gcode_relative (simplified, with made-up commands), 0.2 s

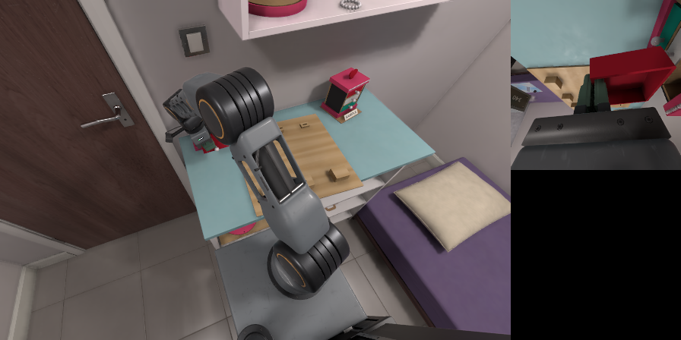R 529 112 946, -8 -26 -96, 100 0 -8, 3. Base. Camera 6 141 1536, 51 -20 -83, -37 -93 0

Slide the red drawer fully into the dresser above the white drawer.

G91 G1 X6.8 Y5.4 Z4.0 A0.0 B0.1 C0.3 S0.0
